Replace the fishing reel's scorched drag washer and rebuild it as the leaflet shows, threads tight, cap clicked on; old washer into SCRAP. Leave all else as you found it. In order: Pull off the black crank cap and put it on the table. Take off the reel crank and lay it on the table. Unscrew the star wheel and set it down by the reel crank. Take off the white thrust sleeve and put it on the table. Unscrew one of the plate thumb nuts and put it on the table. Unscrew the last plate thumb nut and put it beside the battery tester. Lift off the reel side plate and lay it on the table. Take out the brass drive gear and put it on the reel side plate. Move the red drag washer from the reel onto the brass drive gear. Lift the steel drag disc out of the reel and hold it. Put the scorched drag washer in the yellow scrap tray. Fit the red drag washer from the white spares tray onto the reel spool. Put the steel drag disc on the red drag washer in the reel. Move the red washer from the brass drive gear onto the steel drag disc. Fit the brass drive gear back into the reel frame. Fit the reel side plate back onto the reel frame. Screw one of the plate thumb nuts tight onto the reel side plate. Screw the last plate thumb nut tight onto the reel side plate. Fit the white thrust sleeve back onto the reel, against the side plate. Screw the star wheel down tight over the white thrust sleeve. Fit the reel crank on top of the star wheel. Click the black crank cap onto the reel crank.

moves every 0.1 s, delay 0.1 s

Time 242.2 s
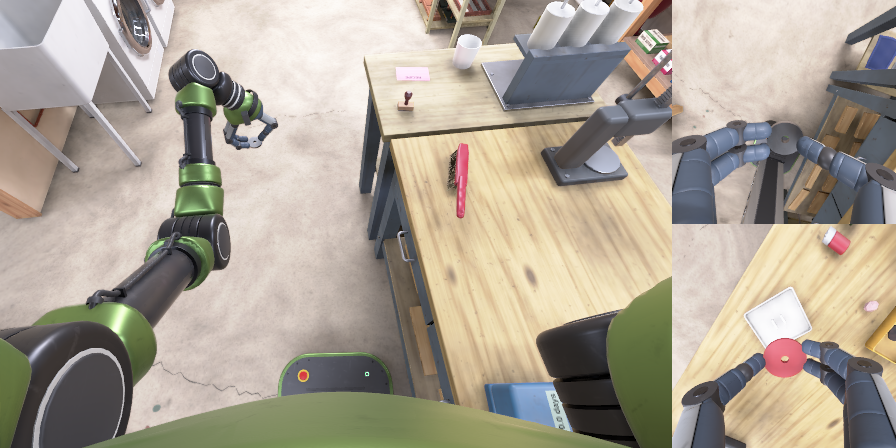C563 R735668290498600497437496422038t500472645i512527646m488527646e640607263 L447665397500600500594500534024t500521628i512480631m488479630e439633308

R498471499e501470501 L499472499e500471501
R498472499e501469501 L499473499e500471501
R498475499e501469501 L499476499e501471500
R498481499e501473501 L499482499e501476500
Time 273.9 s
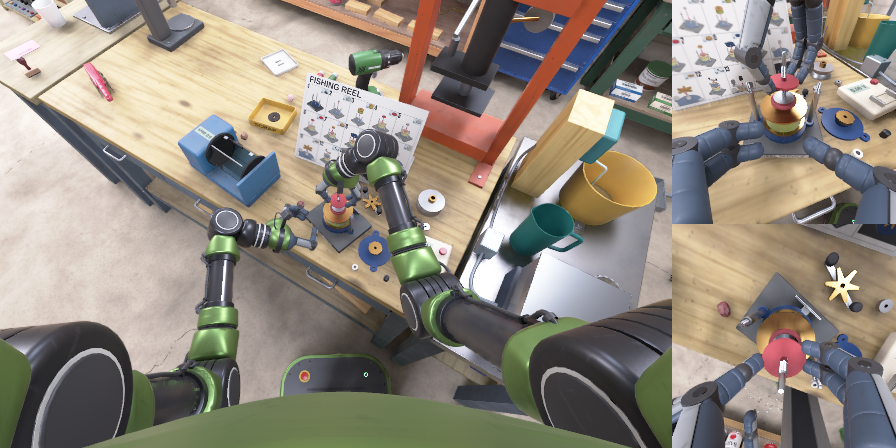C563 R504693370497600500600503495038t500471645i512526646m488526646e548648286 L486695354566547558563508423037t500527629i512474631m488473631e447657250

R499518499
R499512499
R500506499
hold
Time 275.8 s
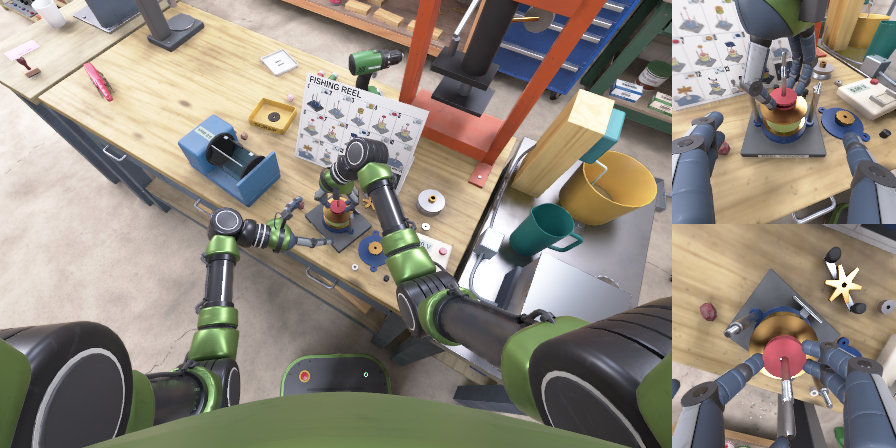C563 R503699370503600500600497495039t500471645i512527646m488527646e546648287 L486695354566547558563508423126t500575646i512427647m488427647e447657250

R500494499t500499500i500501500m500501500 L513520510t500496500i500504500m500504500
R500487499t500497500i500503500m500502500 L519530514t500497499i500503499m500504499
R501474499t500496500i500504500m500503500 L519536514t500498499m500504499
R502459497t500495500i500506500m500505500 L516538511t500499500i500499500m500499500
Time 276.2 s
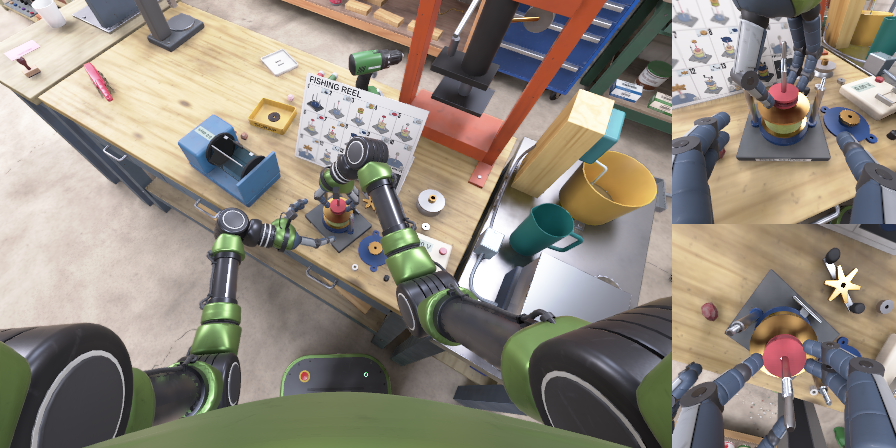C563 R503697370503600500600497495044t500469645i512529646m488529646e546648287 L490702357566547558563508423116t500567646i512435647m488434647e447656255

R508450492t500497500m500505500 L510534507t500494501i500504501m500504501
R519448482t500498500 L505528503t500499500i500501500m500502500
R531463471 L502520500
R541487462
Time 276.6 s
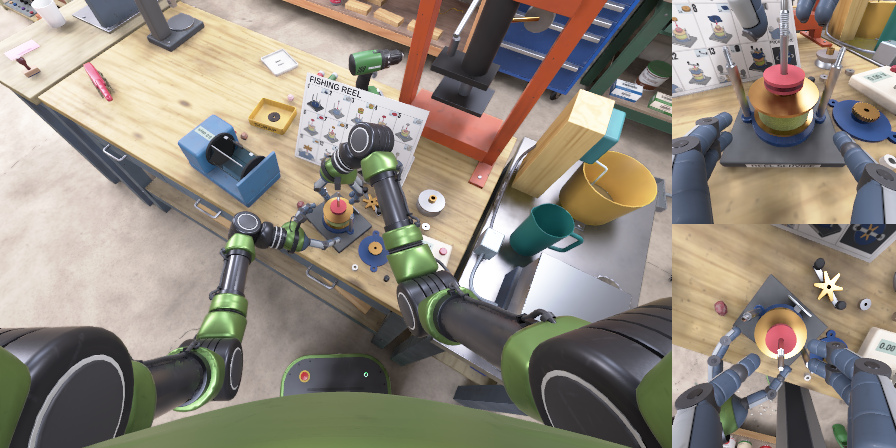C563 R506683367503600501600497495052t500465645i512534646m488534646e548649285 L493713360566547558563508423110t500564646i512437647m488437647e448656259

R546512458
R547530458
R544542461
R539550465499500499500
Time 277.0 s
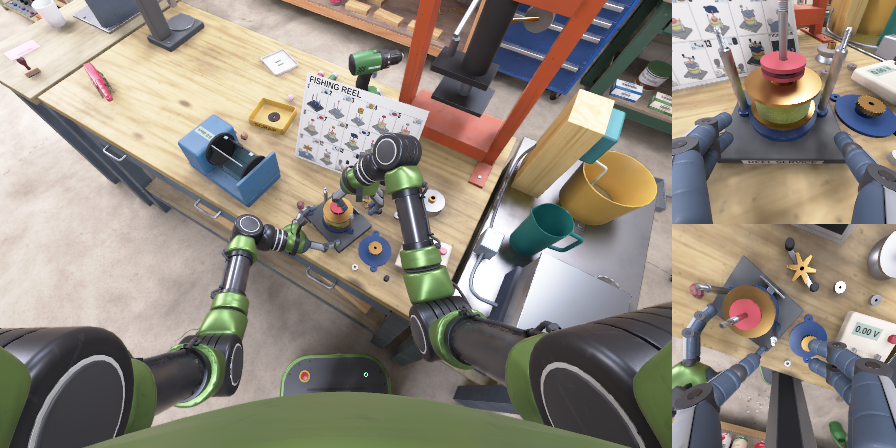C563 R520686355503600501600497495053t500465645i512534646m488534646e554654271 L493715360566547558563508423112t500565645i512436647m488436647e447655261

R531555471
R523557478
R514552485
R508542492
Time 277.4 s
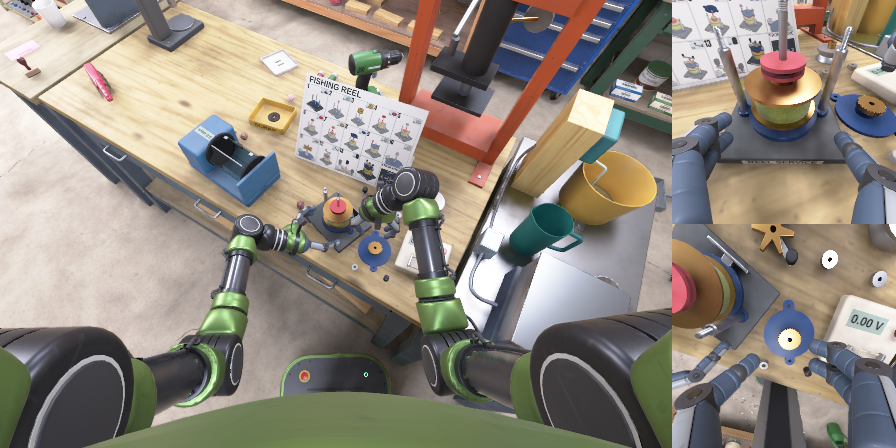C563 R530703347503600500600497495053t500465645i512534646m488534646e557656260 L493715360566547558563508423112t500565645i512436647m488436646e447655261

R503529496
R501516498
hold
hold
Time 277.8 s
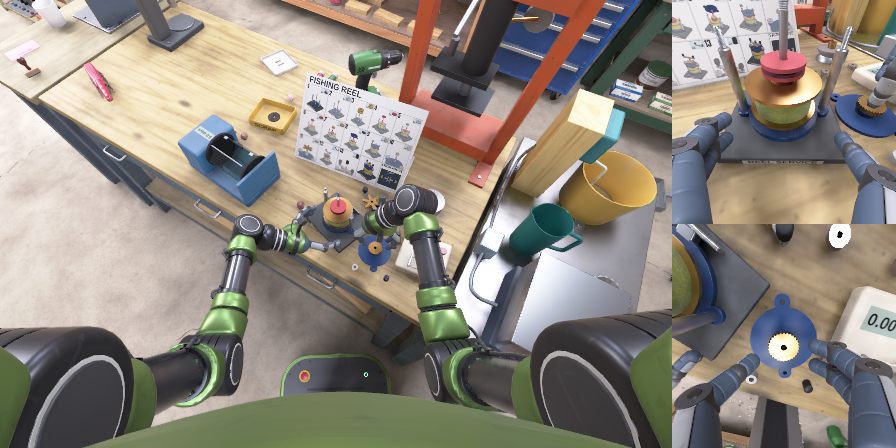C563 R531712346504600500600496495053t500465645i512534646m488534646e557656259 L493715360566547558563508423112t500565645i512436647m488436646e447655261

hold
hold
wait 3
R500508499
R500516499
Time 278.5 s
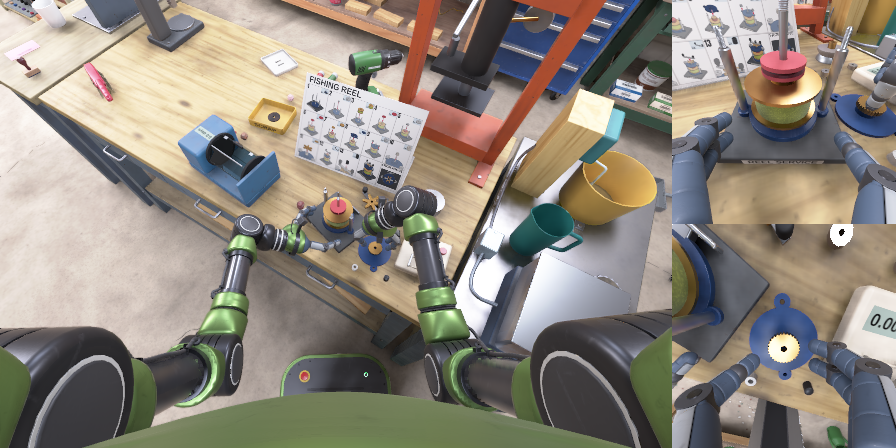C563 R531712346504600500600496495053t500465645i512534646m488534646e557656259 L493715360566547558563508423112t500565645i512436647m488436646e447655261

R500521499
R500519499
R500513499
hold
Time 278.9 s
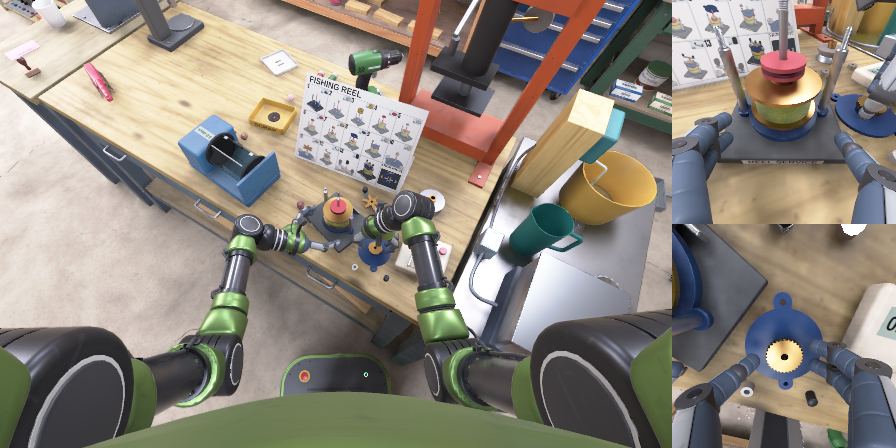C563 R531719346504600500600496495053t500465645i512534646m488534646e557656259 L493715360566547558563508423112t500565645i512436647m488436646e447655261

hold
hold
hold
R501500498t500508500i500492500m500492500 L500505499501501500500
R501501499t500512500i500488500m500489500 L499510498
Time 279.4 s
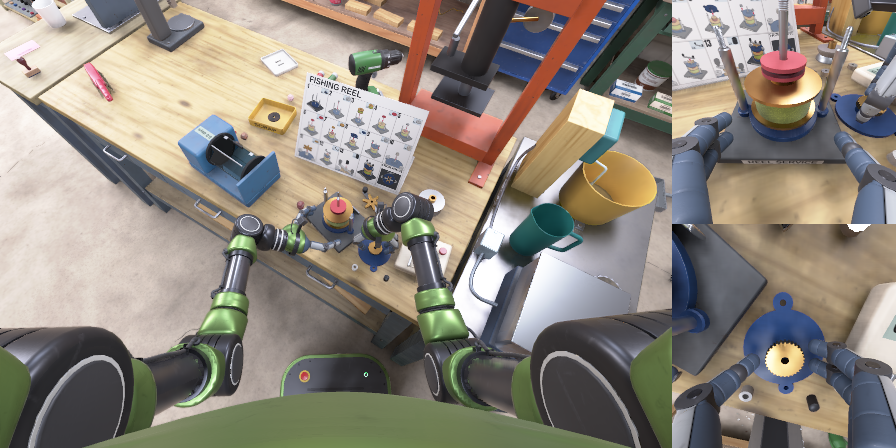C563 R531720346504600500600496495052t500465645i512534646m488534646e557656259 L493715360566547558563508423112t500565645i512436647m488436646e447655261

Rt500511500i500488500m500489500 L498512498
R500500499t500501500i500499500m500499500 L497511497
Rt500505498i500496499m500496499 L497509496
R500498499t500511497i500493498m500493498 L497508496
